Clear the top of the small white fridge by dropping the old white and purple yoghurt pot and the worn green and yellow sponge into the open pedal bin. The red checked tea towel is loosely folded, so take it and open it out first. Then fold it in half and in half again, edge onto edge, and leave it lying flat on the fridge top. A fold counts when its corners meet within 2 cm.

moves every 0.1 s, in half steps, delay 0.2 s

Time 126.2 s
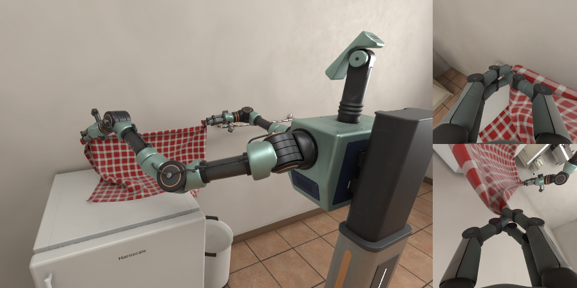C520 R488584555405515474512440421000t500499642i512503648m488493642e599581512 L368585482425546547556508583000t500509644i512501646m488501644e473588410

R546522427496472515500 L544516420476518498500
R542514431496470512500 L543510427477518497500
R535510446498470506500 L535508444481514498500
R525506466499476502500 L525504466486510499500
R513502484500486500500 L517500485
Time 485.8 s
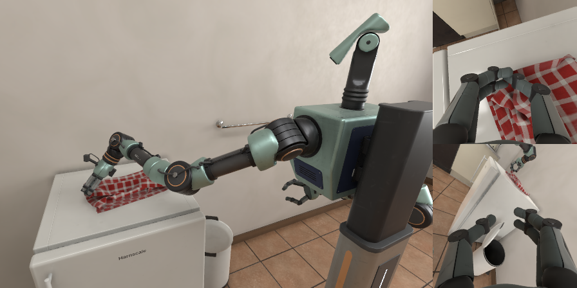C520 R586640482402512487482430569030t500476645i512523647m488523646e681616421 L380624442445579473478518596000t500504642i512504635m488499636e478587413

L503502496
hold
hold
hold
hold
hold
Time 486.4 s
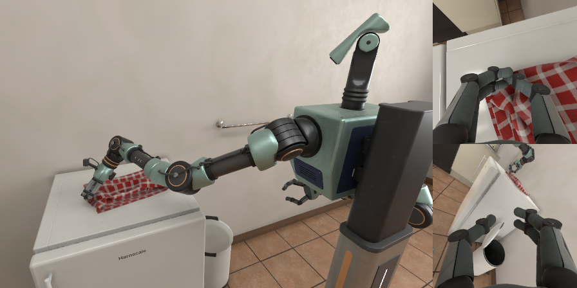C520 R586640482402512487482430569030t500476645i512523647m488523646e681616421 L380626441445579471475518595000t500504642i512504634m488499636e478587414

L499486498
L498476496
L497472495
L497474495
L497478495
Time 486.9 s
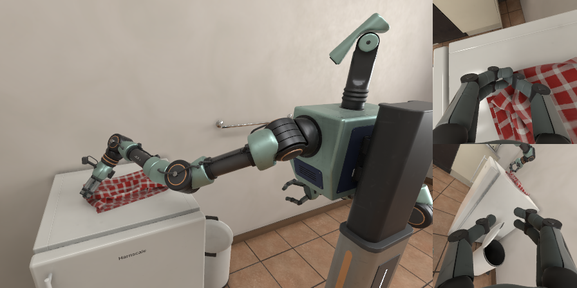C520 R586640482402512487482430569030t500476645i512523647m488523646e681616421 L379623441445579471475518595000t500504642i512504634m488499636e477586414

L499482494
L501484493
L501484493
L501484493
L500484496
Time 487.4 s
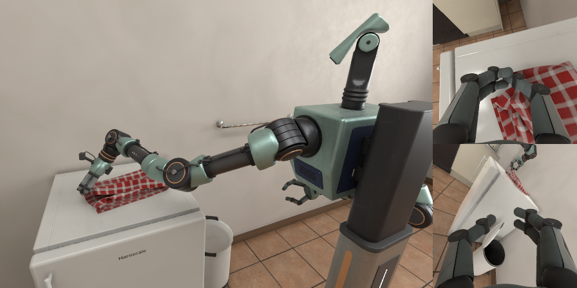C520 R586640482402512487482430569030t500476645i512523647m488523646e681616421 L378619440445579471475518595000t500504642i512504634m488499636e477584413

L500488496
hold
L504496498
hold
hold
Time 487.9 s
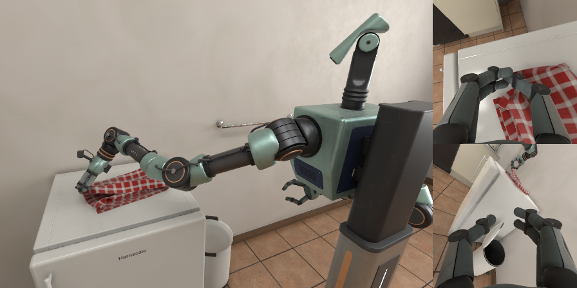C520 R586640482402512487482430569030t500476645i512523647m488523646e681616421 L378617439445579471475518595000t500504642i512504634m488499636e476584413

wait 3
L504498498
L505506497
L508514494
L511518492
L510518490
L509516491
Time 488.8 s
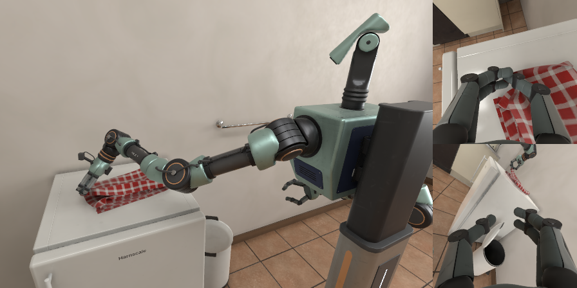C520 R586640482402512487482430569030t500476645i512523647m488523646e681616421 L379620438445579471475518595000t500504642i512504634m488499636e477585411

L508514494
L507514496
L506514494
L506512494
L506510494
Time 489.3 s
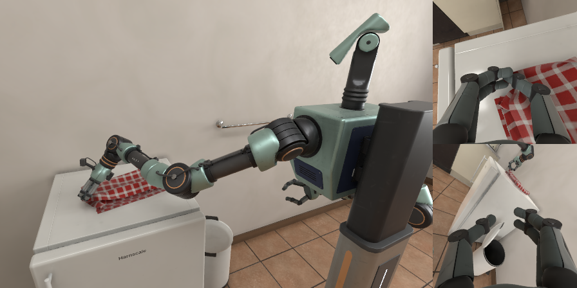C520 R586640482402512487482430569030t500476645i512523647m488523646e681616421 L381625436445579471475518595000t500504642i512504634m488499636e477587408

hold
L504500498
hold
hold
L502500499487500498500
L504506498475500495500
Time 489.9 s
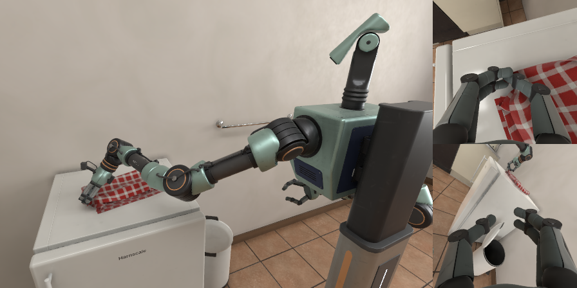C520 R586640482402512487482430569030t500476645i512523647m488523646e681616421 L381627436445579471475518595000t500504642i512504634m488499636e478588407

L505510502468500492500
L503510501471500493500
L503510501482500496500
L503512501
L501510502
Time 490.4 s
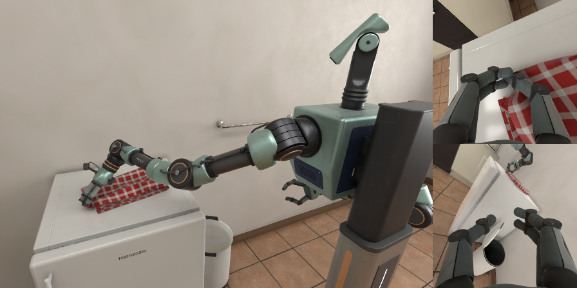C520 R586640482402512487482430569030t500476645i512523647m488523646e681616421 L381630436449573455477539589000t500504642i512504634m488499636e479587421

L499508507500500500500
L498506510
L498506510
L499502507
hold
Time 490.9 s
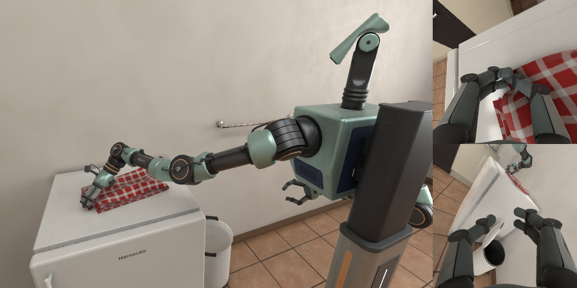C520 R586640482402512487483430569030t500476645i512523647m488523646e681616421 L380633437450573454477540589000t500504642i512504634m488499636e479585425

hold
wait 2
L504496498
L504490498
L504482495
L504478495
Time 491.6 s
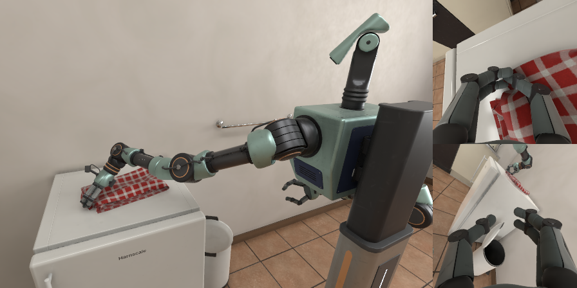C520 R586640482402512487482430569030t500476645i512523647m488523646e681616421 L380633438449573454477540589000t500504642i512504634m488499636e479585425

L504478495
L504478495
L503480496
L503486496
hold
